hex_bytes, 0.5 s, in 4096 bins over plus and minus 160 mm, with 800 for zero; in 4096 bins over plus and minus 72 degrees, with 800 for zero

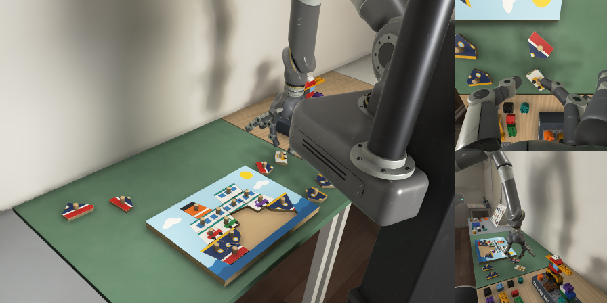R 237 704 1223, 0 100 -1, -71 0 71, 37, tips 0 -31 175, 30 124 157, 0 29 178, -30 117 163. Base. Camera 782, 4 52 85, 100 -9 0

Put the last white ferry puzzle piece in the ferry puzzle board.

6C590C8DF7F97FD932C17800800800800800800800800800800800800800800800
